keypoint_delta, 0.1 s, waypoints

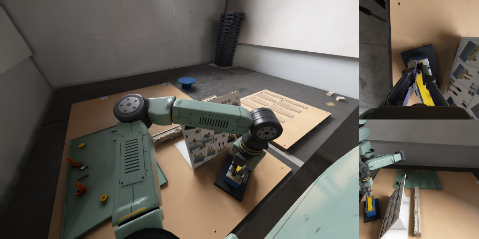R 221 457 249, 0 100 0, -61 0 79, 11. Base. Camera 577, 0 62 79, 100 0 0

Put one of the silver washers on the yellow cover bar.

R500499500504501495497500505 B500500500
